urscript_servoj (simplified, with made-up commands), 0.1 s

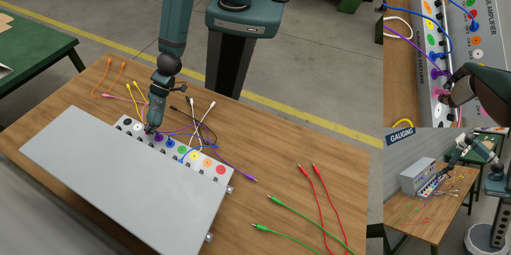R joints 12 48 108 -22 -44, 645 -142 896, 18 -46 -87, 93 36 0, 9, tips 14 30 124, 16 63 125, 7 45 64. Torso joints 708. Camera 929 136 1447, -51 -20 -83, -35 94 -1
servoj([0.2169, 0.8355, 1.8825, -0.3859, -0.7609])
rq_move(231)
set_thumb([0.014, 0.030, 0.124])
set_index([0.016, 0.063, 0.125])
set_middle([0.007, 0.045, 0.064])
set_torso([0.708])

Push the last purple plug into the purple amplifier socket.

servoj([0.2000, 0.7769, 1.9310, -0.3739, -0.7580])
rq_move(212)
set_thumb([0.015, 0.025, 0.124])
set_index([0.015, 0.069, 0.125])
set_middle([0.007, 0.044, 0.068])
